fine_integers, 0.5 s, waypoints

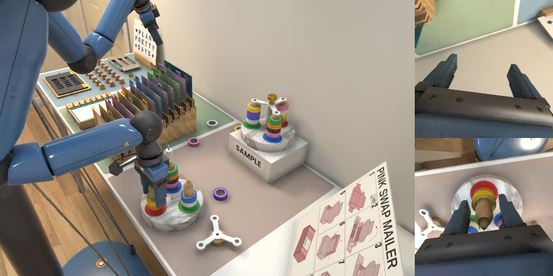R 209 -233 945, -1 0 -100, -4 100 0, 54. L 574 349 1166, 44 11 -89, 36 89 29, 94. Base. Camera -50 -795 1573, 50 64 -58, 79 -61 1
20853,-23284,94543,630,-31353,9,5384,57417,34939,116553,5861,26448,2937,9400,0,0,0

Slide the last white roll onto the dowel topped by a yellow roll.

23823,-22633,102939,617,-31387,-3,5384,57426,34992,116612,5861,26448,2937,9400,8,34,1
